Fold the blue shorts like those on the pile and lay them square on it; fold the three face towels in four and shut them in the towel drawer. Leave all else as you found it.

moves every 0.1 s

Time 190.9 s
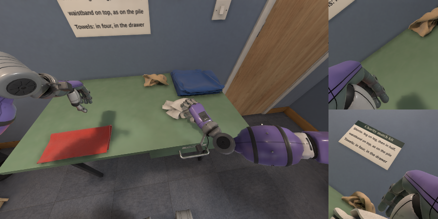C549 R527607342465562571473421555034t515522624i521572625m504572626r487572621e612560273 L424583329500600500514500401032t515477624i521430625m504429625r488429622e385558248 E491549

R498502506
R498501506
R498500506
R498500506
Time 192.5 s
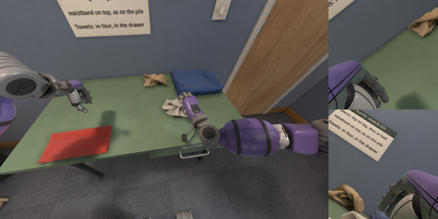C549 R523603351481563575484422561034t515522624i521572625m504572626r487572621e604564281 L424583329500600500514500401032t515477624i521430625m504429625r488429622e385558248 E491549

R498497502500507500500
R498497502500508499500
R498497502499508500500
R498498502499507500500
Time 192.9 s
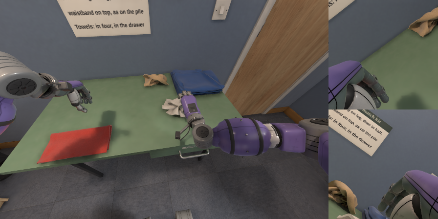C549 R523602352489564576491423563034t515522624i521572625m504572626r487572621e600567283 L424583329500600500514500401032t515477624i521430625m504429625r488429622e385558248 E491549

R499499501500506500500
R499499501500505500500
hold
R500500500
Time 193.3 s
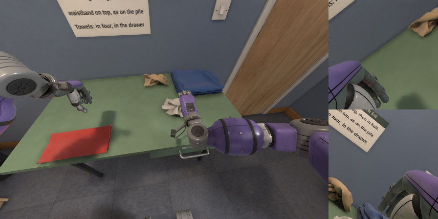C549 R522602353494564576495423564034t515522624i521572625m504572626r487572621e598569285 L424583329500600500514500401032t515477624i521430625m504429625r488429622e385558248 E491549

hold
hold
R499500501498500500500t500499500i500501500m500501500r500501500
R499500502495499499500t500497500i500503500m500503500r500503500
R499499502493499499500
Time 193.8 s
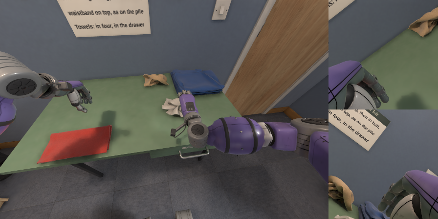C549 R522602353494567574495426567036t515521624i521573625m504573626r487573621e598568285 L424583329500600500514500401032t515477624i521430625m504429625r488429622e385558247 E491549

R499499503491499499500
R499499504490498499500e502487506
R499499504490498499500
R499499504490499499500
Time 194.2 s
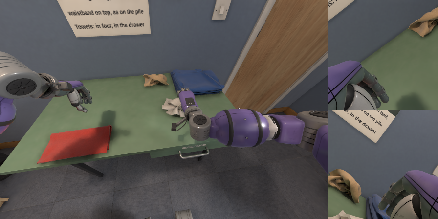C549 R522602354494577564492436576040t515519624i521574625m504575626r487575621e599563287 L424583329500600500514500401032t515477624i521430625m504429625r488429622e385558247 E491549

R498499503490499499500
R499499503490498499500
R499499504490498499500
R499500505490499498500
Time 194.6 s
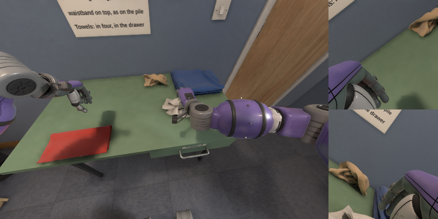C549 R521602355494586551490448585040t515519624i521575625m504575626r487575621e599560289 L424583329500600500514500401032t515477624i521430625m504429625r488429622e385558248 E491549

R498500504491498498500
R498499503493498499500
R500499502494499500500
R500500501
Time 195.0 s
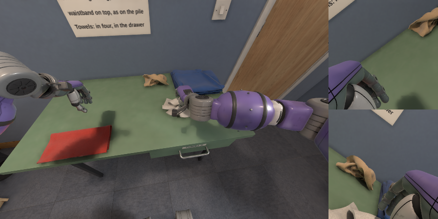C549 R521602356494591541487459590040t515519624i521575625m504575626r487575621e598557291 L424583329500600500514500401032t515477624i521430625m504429625r488429622e385558248 E491549

hold
hold
hold
R500501499t500506500i500496500m500494500r500495500
R500501498
